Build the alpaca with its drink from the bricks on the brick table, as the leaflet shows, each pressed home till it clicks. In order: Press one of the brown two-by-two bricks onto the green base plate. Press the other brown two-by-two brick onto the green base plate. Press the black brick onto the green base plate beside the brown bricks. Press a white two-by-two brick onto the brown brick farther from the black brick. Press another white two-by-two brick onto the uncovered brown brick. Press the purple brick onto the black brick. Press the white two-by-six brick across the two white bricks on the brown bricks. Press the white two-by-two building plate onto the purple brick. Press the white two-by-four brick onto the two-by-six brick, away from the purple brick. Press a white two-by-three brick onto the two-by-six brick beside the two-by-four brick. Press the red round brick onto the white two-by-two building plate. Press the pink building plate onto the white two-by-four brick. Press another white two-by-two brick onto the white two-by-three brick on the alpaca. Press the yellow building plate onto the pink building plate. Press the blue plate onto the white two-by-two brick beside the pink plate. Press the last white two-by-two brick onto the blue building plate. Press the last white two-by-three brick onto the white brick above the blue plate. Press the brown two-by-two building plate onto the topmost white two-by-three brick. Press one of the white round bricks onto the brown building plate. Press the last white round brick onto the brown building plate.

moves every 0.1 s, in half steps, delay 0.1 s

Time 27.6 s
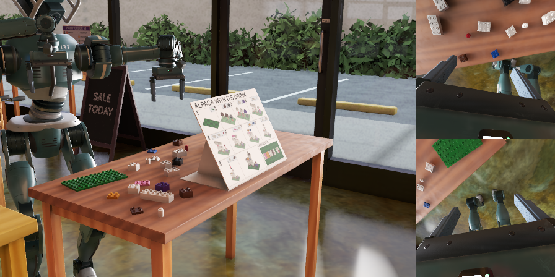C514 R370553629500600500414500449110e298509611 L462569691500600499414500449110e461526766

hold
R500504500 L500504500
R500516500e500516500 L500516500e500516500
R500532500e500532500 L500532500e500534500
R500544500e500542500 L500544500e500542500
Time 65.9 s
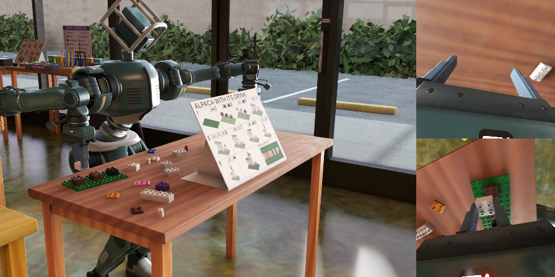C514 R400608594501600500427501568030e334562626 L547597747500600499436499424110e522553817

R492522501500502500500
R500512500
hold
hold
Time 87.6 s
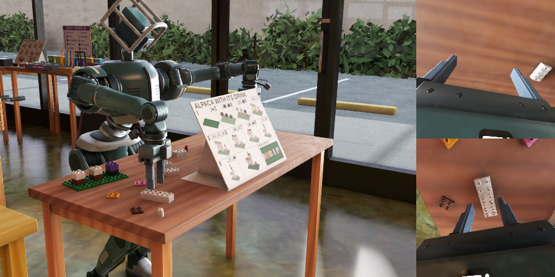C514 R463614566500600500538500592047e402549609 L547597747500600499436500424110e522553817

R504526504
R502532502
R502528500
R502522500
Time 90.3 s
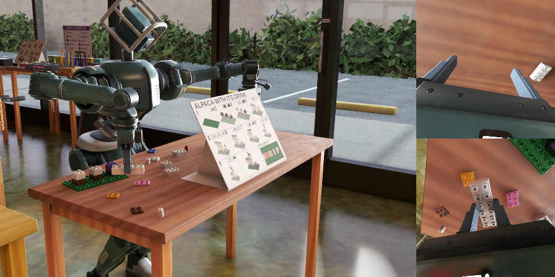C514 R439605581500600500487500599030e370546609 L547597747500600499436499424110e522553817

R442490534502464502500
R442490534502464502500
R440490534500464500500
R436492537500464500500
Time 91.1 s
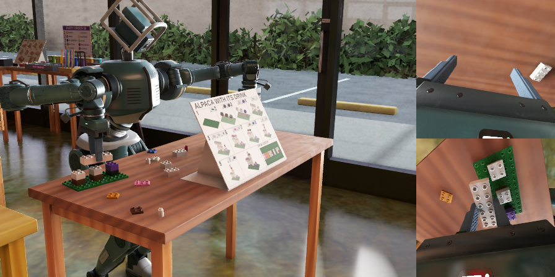C514 R412602596501600500436501577030e341557621 L547597747500600499436499424110e522553817

R474526515500488500500
R491522505
R498514500
hold
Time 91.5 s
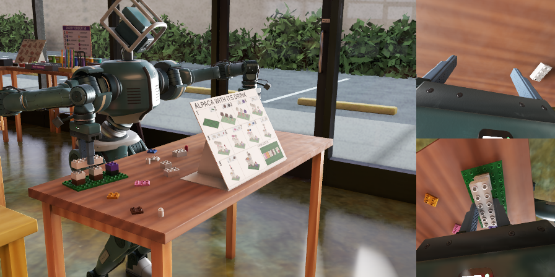C514 R405607600501600500428501569030e334562626 L547597747500600499436500424110e522553817

hold
hold
R498502500502500500500e500506502
R496506502e498510504
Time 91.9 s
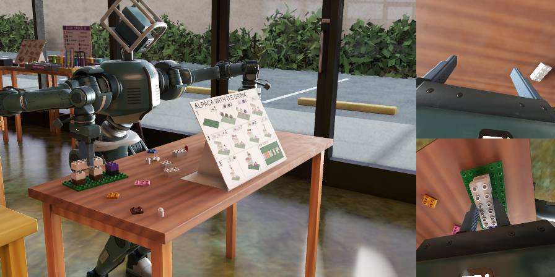C514 R404607600501600500428500570030e334562626 L547597747500600499436500424110e522553817

R496508502
R498508500
R500508500
R500508500
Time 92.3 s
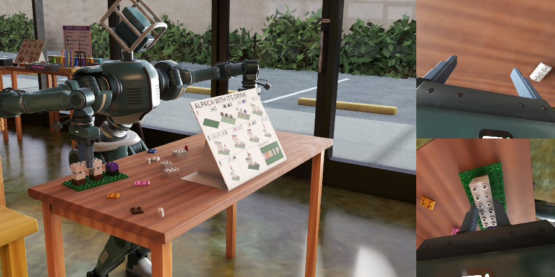C514 R404609600501600501428500570030e334563626 L547597747500600499436500424110e522553817

R500508500
R500510500
R500518500
R498526500
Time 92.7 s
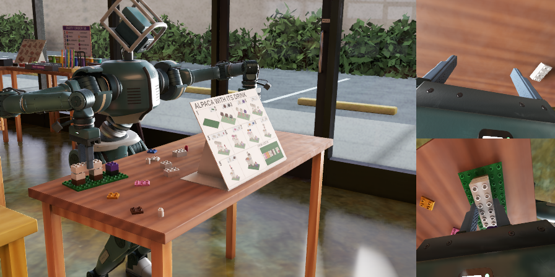C514 R404610600501600500428500570030e334563626 L547597747500600499436499424110e522553817

R498532500
R498532500
R498534500
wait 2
R498518500
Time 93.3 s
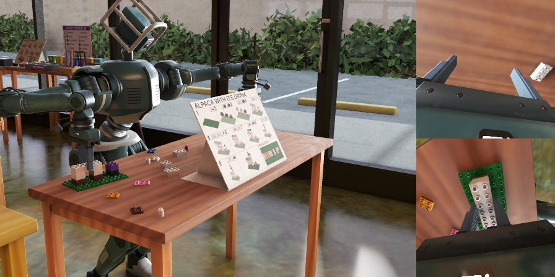C514 R404610600501600500428501569030e334563627 L547597748500600499435499424110e522553817

R500504500502500500510
R500500500
hold
hold
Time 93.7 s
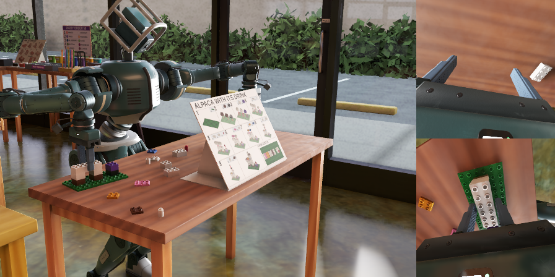C514 R404611600501600501428500569040e334564626 L547597747500600499436500424110e522554817

hold
hold
R500490500
R502476502
R509460511500498500500
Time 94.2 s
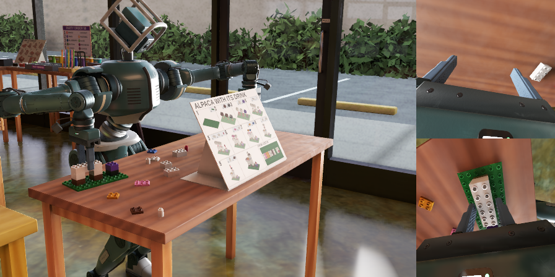C514 R404610600501600501428500569040e334563626 L547597747500600499436500424110e522553817

R519450526500492500507
R539458553500488500500
R552478572500484500500
R560492581500482500500
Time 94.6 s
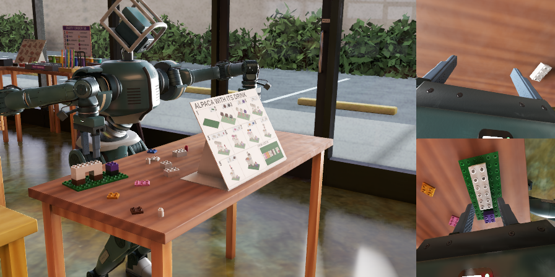C514 R408600607501600500425500566047e336561624 L547597747500600499436500424110e522553817

R561500583500480500500
R561504583500478500500e558454468
R561508583502478500500
R560510581500478500500
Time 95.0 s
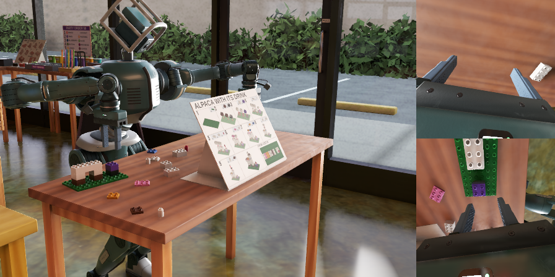C514 R421600625500600500415500553047e347552617 L547597747500600499436500424110e522553817

R561514583500478500500
R561516583502478498500
R561518583502478498500e608456484
R561520583500478498500e621458493
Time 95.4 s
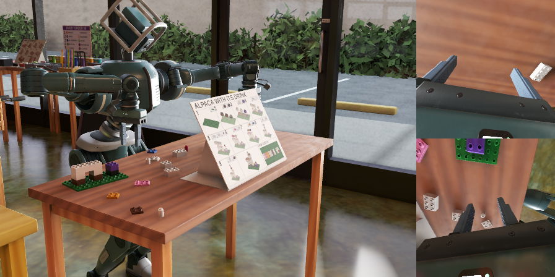C514 R434603643500600500408500538047e366542611 L547597747500600499436500424110e522553817

R560522581500480500500e623468499
R554528572500482498500e614484506
R550534562500486498500e601496511
R535534544500490498500e575504510
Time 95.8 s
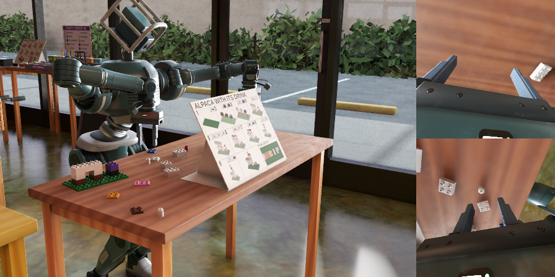C514 R446608661499600500403500524047e393535611 L547597747500600499436500424110e522553817

R519530524502494498500
R509522509
R504514502500500500500
R500506500
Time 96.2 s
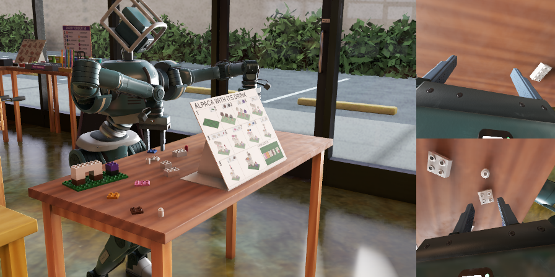C514 R451614667500600501402500519047e405537612 L547597747500600499436500424110e522553817

hold
hold
hold
R498510498500498500500
R496518498
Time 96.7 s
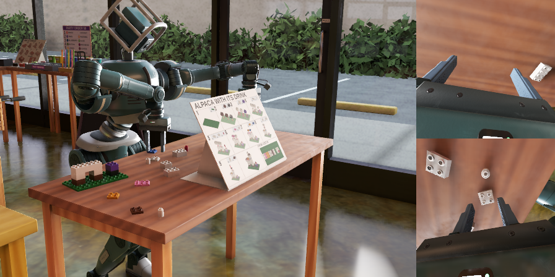C514 R451615667500600500402500519047e405537612 L547597747500600499436500424110e522553817

R496524498500498500500
R498528498
R498526498
R500520500
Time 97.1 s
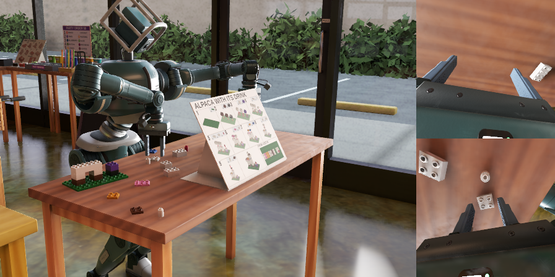C514 R450620667500600500402500517047e406540612 L547597747500600499436500424110e522553817

R500512500
R500508500
hold
hold
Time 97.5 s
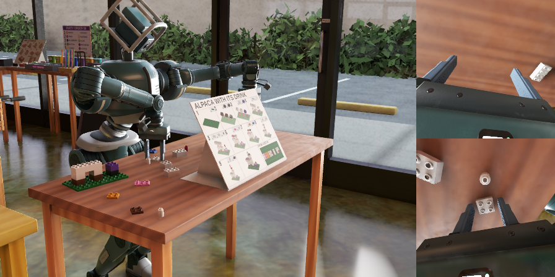C514 R450623667500600500402500518047e407542612 L547597747500600499436500424110e522553817

R500500500500500500460
R500500500500500500460
R500500500500500500460
R500500500500500500465
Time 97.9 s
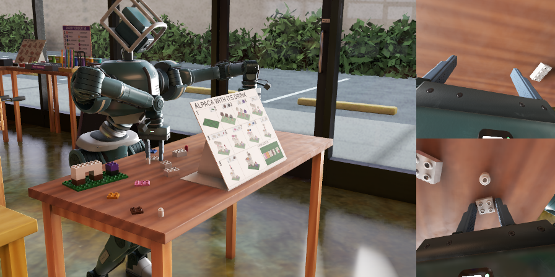C514 R450623667500600500402500518035e407542612 L547597747500600499436500424110e522553817

hold
hold
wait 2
R500488500
R498472496500502500500
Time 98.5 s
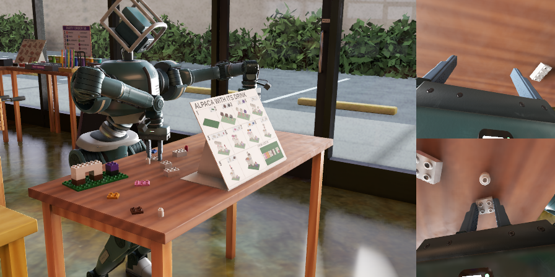C514 R450623667500600500402500518031e407542612 L547597747500600499436500424110e522553817

R488456483500508500500
R478444465500514500500e434472495
R462446442500522500500e398480491
R452454424500528500500e378500493
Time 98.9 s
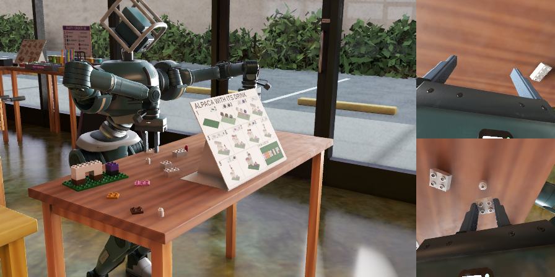C514 R447613661500600500403500525031e398538611 L547597747500600499436499424110e522553817

R447466416500532500500e373516498
R445474414500532500500
R444478409500534502500
R444482409500534502500
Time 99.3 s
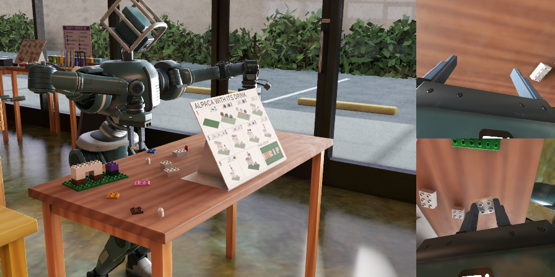C514 R436605642501600501412501548031e370541610 L547597747500600499436499424110e522553817

R444488409498530502500
R445494412498528502500
R455510429500520502500
R469524448498514502500
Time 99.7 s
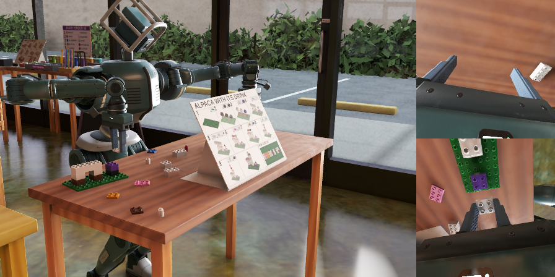C514 R424603623501600500425500566031e350550615 L547597747500600499436499424110e522553817

R485528472498508502500
R495522489
R500512500
hold
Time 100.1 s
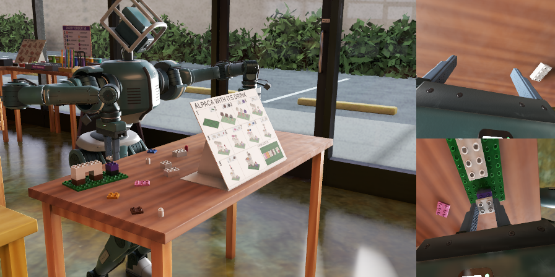C514 R421608618500600500428500570031e346554617 L547597747500600499436500424110e522553817

R500500500
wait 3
R498506496
R495510493502500502500
R494510497
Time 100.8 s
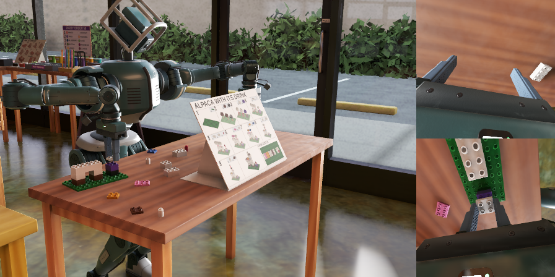C514 R421609618500600500428500569031e346555618 L547597747500600499436500424110e522553817

R498508500
R500508500
R500508500
R500508500
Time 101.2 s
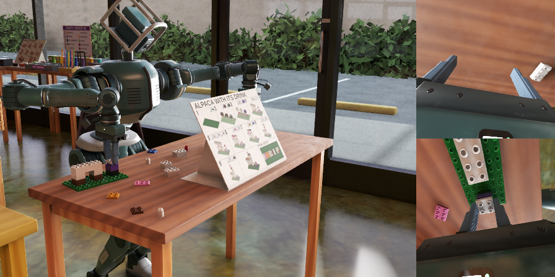C514 R420611617499600501428499569031e346555618 L547597747500600499436500424110e522553817

R500508500
R500514500
R500518500
R500518500
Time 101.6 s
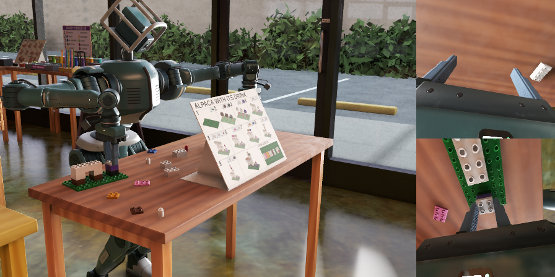C514 R420612617499600500428499569031e346555618 L547597747500600499436500424110e522553817

R500522500
hold
hold
R500512500
R500502500502500500510
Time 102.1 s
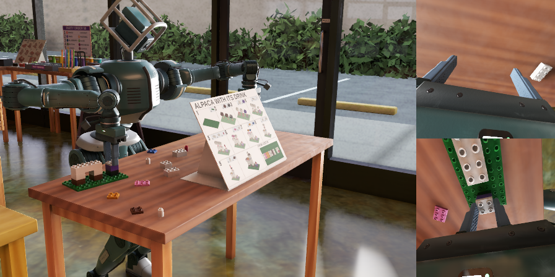C514 R420612617499600500428499569031e346555618 L547597747500600499436499424110e522553817

hold
R500500500500500500500
hold
hold
